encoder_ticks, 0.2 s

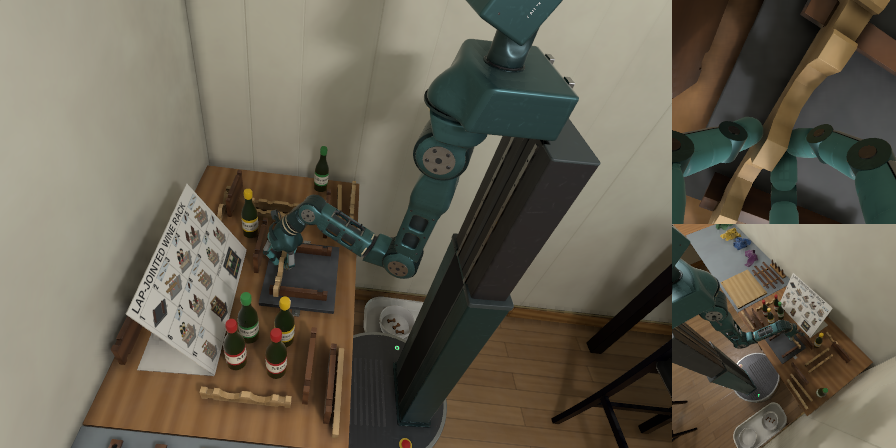R joints 22 -4 112 13 -70 160, 401 -105 58, 0 0 -100, -100 5 0, 14, tips 0 -25 153, 9 5 150, -9 5 150. Torso joints 773. Base. Camera 322 679 1026, -5 -71 -71, -99 -3 10
2299,2000,3319,2196,1256,3873,14,0,-25,153,9,5,150,-9,5,150,773,0,0,2048

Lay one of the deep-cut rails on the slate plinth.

2299,2010,3365,2191,1201,3886,50,0,-40,153,29,17,152,-30,17,152,773,0,0,2048
